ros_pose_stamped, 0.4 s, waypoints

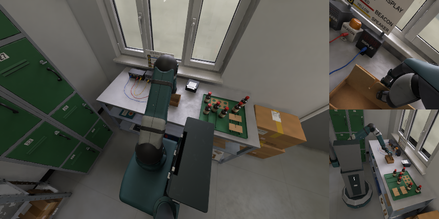R 133 -602 843, 10 -7 -99, -3 -100 6, 0, tips 15 45 123, 22 58 124, 3 59 123. Base. Head -72 54. Camera -37 104 1606, 18 -55 -81, -95 -32 0
pose: {position: {x: 0.1333, y: -0.6015, z: 0.8431}, orientation: {x: 0.998, y: -0.014, z: 0.049, w: 0.032}}
gripper: {position: 0.0000}
thumb: {thumb_x: 0.0147, thumb_y: 0.0453, thumb_z: 0.1227}
index: {index_x: 0.0216, index_y: 0.0583, index_z: 0.1236}
middle: {middle_x: 0.0034, middle_y: 0.0591, middle_z: 0.1233}
base: {forward: 0.0000, left: 0.0000, turn_left: 0.000}
head: {pan: -1.248, tilt: 0.949}

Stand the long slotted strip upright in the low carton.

pose: {position: {x: 0.1333, y: -0.6015, z: 0.8281}, orientation: {x: 0.998, y: -0.013, z: 0.049, w: 0.032}}
gripper: {position: 0.0004}
thumb: {thumb_x: 0.0152, thumb_y: 0.0551, thumb_z: 0.1187}
index: {index_x: 0.0210, index_y: 0.0505, index_z: 0.1208}
middle: {middle_x: 0.0038, middle_y: 0.0546, middle_z: 0.1214}
base: {forward: 0.0006, left: 0.0000, turn_left: 0.000}
